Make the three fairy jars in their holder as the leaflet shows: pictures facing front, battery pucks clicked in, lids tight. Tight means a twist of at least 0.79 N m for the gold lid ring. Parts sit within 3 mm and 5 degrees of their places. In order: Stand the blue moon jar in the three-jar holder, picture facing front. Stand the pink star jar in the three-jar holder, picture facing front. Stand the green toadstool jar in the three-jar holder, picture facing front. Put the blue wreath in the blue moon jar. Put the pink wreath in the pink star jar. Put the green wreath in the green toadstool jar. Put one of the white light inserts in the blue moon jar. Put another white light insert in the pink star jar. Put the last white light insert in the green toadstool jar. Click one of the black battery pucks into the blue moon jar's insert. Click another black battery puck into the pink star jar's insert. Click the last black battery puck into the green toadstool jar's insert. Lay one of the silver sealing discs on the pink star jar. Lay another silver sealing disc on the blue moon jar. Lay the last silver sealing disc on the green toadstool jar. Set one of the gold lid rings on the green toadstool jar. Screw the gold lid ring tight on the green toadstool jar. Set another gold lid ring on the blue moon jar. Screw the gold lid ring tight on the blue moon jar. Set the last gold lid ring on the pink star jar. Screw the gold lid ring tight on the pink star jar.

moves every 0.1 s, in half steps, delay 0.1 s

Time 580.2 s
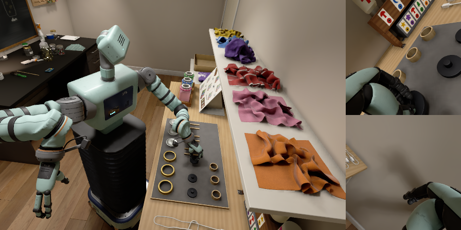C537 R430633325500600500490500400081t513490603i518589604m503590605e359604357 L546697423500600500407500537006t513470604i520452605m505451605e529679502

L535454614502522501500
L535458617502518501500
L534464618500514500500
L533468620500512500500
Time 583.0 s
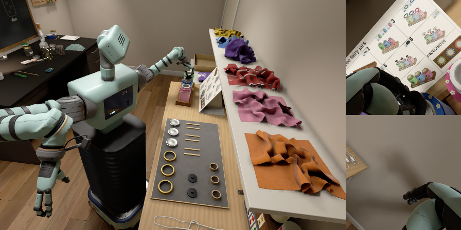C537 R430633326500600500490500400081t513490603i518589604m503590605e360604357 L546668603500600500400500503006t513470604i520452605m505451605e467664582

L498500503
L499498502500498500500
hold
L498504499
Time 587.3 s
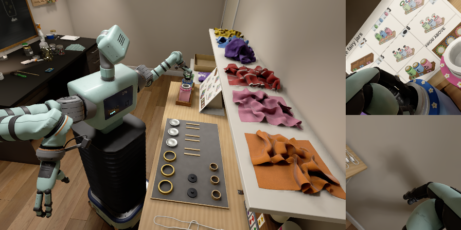C537 R430633325500600500490500400081t513490603i518589604m503590605e360604357 L544676604503600503400503501010t513471604i521447605m505448606e466672578

L504468498493508505500
L506466479496522505500i500501500
L508472455499536502500t501500500m500500499
L509478421498542499500t500499500m500501499
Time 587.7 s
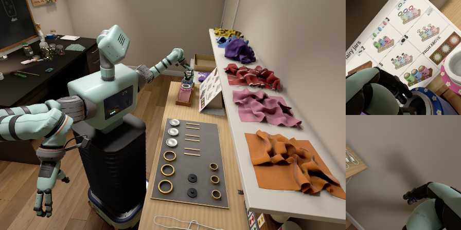C537 R430633325500600500490500400081t513490603i518589604m503590605e360604357 L546671601500600500401500513015t512474605i520447605m505446606e467666581

L513482393498544499500e510498500
L514488379498542499500m501501500e515504497
L514494376498538499500e518506496
L514502376498534499500e522508495
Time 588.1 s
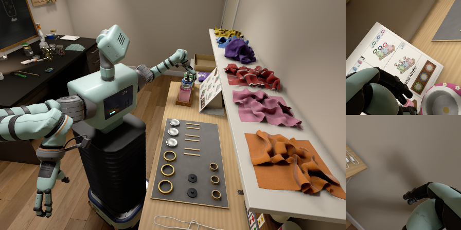C537 R430633325500600500490500400081t513490603i518589604m503590605e360604357 L549668578501600500410501544013t513473605i520448605m505447605e469665582

L512506375497532500500e529510492
L511508376497530500500e536510490
L511510376498528499500e543512488
L510512375498526499500e550512486
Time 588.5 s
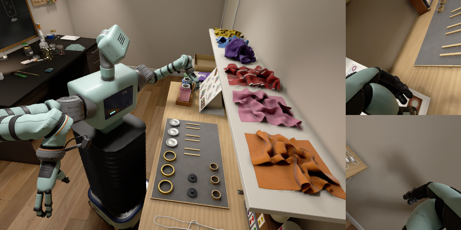C537 R430633325500600500490500400081t513490603i518589604m503590605e360604357 L552670550501600500423501564013t513473605i520448605m506448606e475666580

L507514375497526500500e555512482
L506514377497524500500e559512477
L506514377498522499500e564510471
L504516376498520499500e567510467
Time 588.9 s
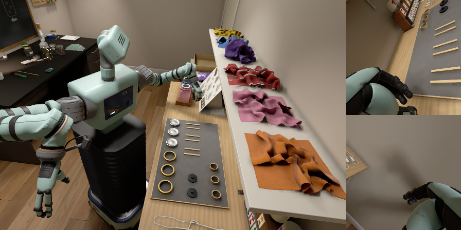C537 R430633325500600500490500400081t513490603i518589604m503590605e360604357 L554674523500600500436500577013t513473605i520448605m506448606e487668577

L501516376497518500500e571510462
L498516376497516500500e573510456
L498516376498514499500e573512446
L496516377498514499500e572514435
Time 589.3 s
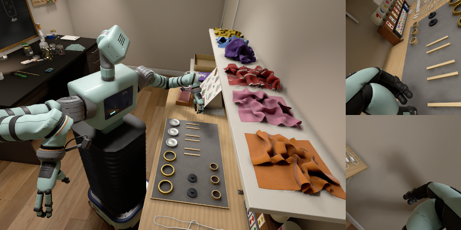C537 R431633325500600500490500400081t513490603i518589604m503590605e360604357 L554679496500600500447500585012t513473605i520448605m506448606e503670569

L493516377498512499500e568516427
L490516377497510498500e564520416
L488516376496508499500e557524405
L487516375497506500500e549526396
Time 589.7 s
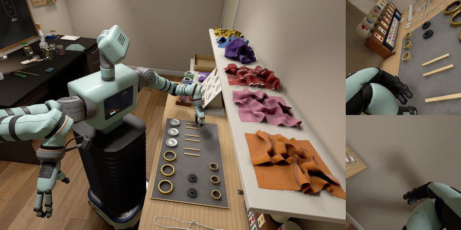C537 R430633325500600500490500400081t513490603i518589604m503590605e360604357 L553684469500600500454500589012t513473605i520448605m506448606e519672553

L487514375498506499500e538524390
L486514376e528522387
L483514377497504498500e517522386
L480514377e509518385
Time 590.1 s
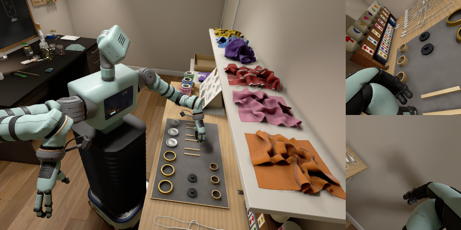C537 R430633325500600500490500400081t513490603i518589604m503590605e359604357 L550688442500600501458499591012t513473605i520448605m506448606e528677530

L480514377498502499500e502510384
L481514378e494504385
L480514377
L480514377
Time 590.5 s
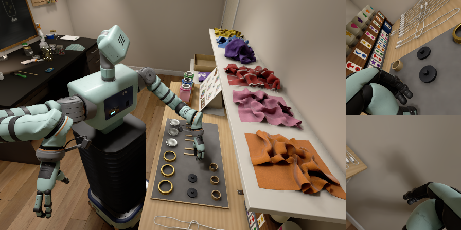C537 R430633325500600500490500400081t513490603i518589604m503590605e359604357 L546692414499600501459499591012t513473605i520448605m506448606e529679505

L480514377
L479512381
L478512389
L483508412e484464426
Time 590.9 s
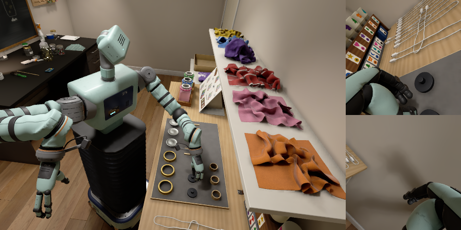C537 R430633325500600500490500400081t513490603i518589604m503590605e359604357 L542696388499600501459499591012t513473605i520448605m506448606e525675481

L487504442e496464453
L492498471e500476474
hold
hold
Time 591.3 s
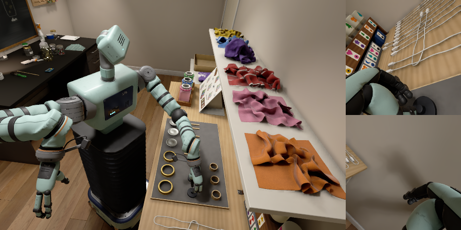C537 R430633325500600500490500400081t513490603i518589604m503590605e359604357 L540698377500600501459499591012t513473605i520448605m506448606e523668470

L500496503
hold
L500496500500498500500
L499504502t500505500i500496500m500496500
L496520505t500507500i500493500m500493500e508498506
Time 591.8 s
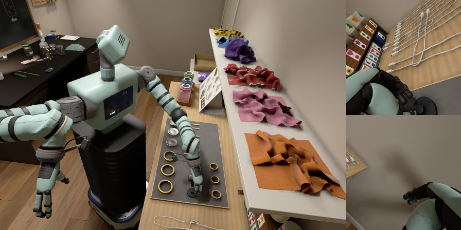C537 R430633325500600500490500400081t513490603i518589604m503590605e359604357 L540698376500600500458500591012t513473605i520448605m506448606e523668470

L498530506e511496509
L499528504
L499520504
L498508503
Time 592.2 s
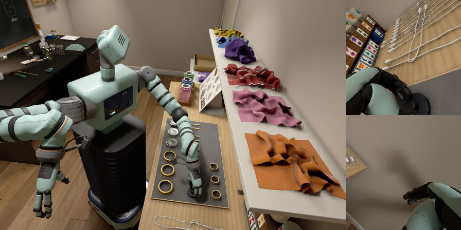C537 R430633325500600500490500400081t513490603i518589604m503590605e359604357 L540704377500600500458500591025t512479605i520442605m506441606e524668471

hold
hold
L500498503
Lt500493500i500505500m500505500
hold
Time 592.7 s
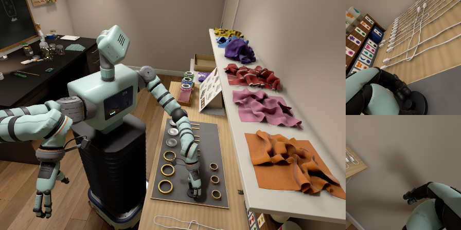C537 R430633325500600500490500400081t513490603i518589604m503590605e359604357 L540705377500600500458500591026t512480605i520441605m506441605e524669472

Li500506500m500506500
Lt500494500i500506500m500506500
Lt500495500i500506500m500506500
Lt500495500i500506500m500506500
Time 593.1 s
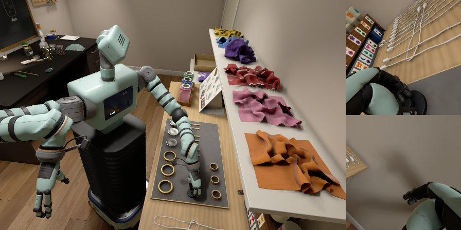C537 R430633325500600500490500400081t513490603i518589604m503590605e359604357 L540705377500600500458500591014t512474605i520447606m506447606e524669472

Lt500494500i500506500m500501500
Lt500497499i499502499m500502499
Lt501492497i499503498m499503498
Lt501489495i498505497m499506497
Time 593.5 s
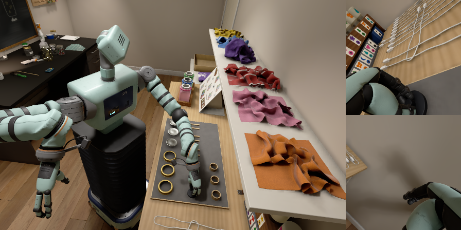C537 R430633325500600500490500400081t513490603i518589604m503590605e359604357 L540705377500600500458500591008t512471606i521451606m506450606e524669472

L499490504t501487496
L501472508500502500500t501489496i499506498
L503456525500504500500
L509448556500506500500
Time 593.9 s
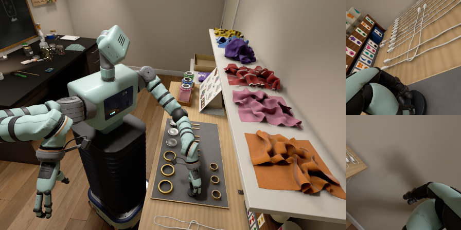C537 R430633325500600500490500400081t513490603i518589604m503590605e359604357 L540703377500600500459500591006t512470604i520451605m505451605e525668472

L513446584499508502500
L515446604499506502500
L518450613502506501500
L519456617
